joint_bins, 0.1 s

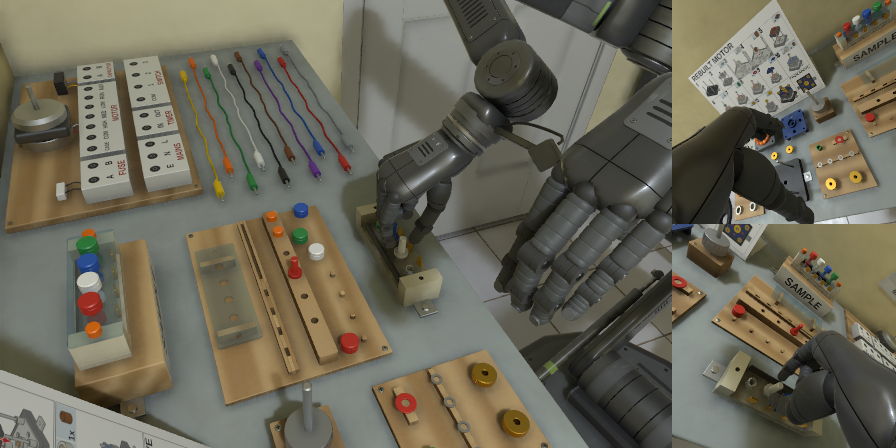R joints 127 52 -118 127 -124 74 -85, 497 -212 55, 8 -2 -100, 97 -22 8, 7, tips 15 30 125, 15 63 126, 7 42 68, -10 42 60, -22 40 55. L joints 115 17 -71 93 -111 103 -110, 531 12 240, 0 0 -100, -100 0 0, 96, tips 15 12 123, 21 -106 124, 4 -106 125, -13 -107 122, -28 -104 102. Torso joints 177. Camera 825 158 517, -39 -63 -67, -86 51 2

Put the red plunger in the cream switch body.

128 128 128 128 128 128 128 23 128 128 128 128 128 128 128 128 128 127 129 128 128 128 128 128 128 128 128 128 128 128 255 128 128 128 128 128 128 128 128 128 128 128 128 128 128 128 128
